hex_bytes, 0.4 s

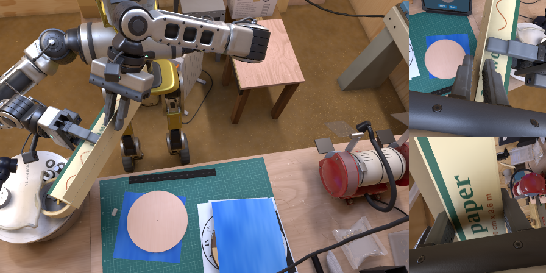R -184 629 263, 93 0 -37, 0 100 0, 51. L -148 573 294, -24 77 -60, -93 0 37, 14. Camera 1043, 7 90 42, 100 -8 0

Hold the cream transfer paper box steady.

8037ED8137498008009007F77B680B74080775EDE7
